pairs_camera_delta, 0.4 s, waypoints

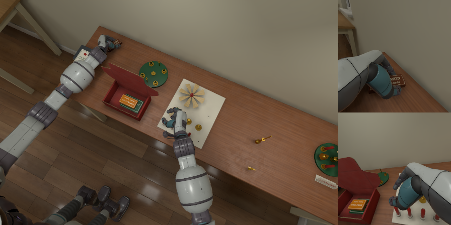R -10 17 1114, -57 -15 81, 55 -80 24, 14, tips 21 34 153, 23 82 155, 8 54 93. L -362 -472 1440, 53 -19 83, 64 74 -23, 20, tips 23 -29 153, 23 -84 154, 9 -53 89. Base. Camera 2057, 0 -29 -96

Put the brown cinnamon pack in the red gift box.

R: position x=+0 y=+0 z=+0 grip=+1 thumb thumb_x=+0 thumb_y=+0 thumb_z=+0 index index_x=+0 index_y=+1 index_z=+0 middle middle_x=+0 middle_y=+0 middle_z=+0 | L: position x=-1 y=-12 z=-51 rotation rx=-0.1 ry=+0.1 rz=+0.5 grip=-14 thumb thumb_x=+0 thumb_y=-13 thumb_z=-3 index index_x=+2 index_y=+13 index_z=-3 middle middle_x=+0 middle_y=+0 middle_z=-7 | base forward=+0 left=+0 turn_left=+0.0
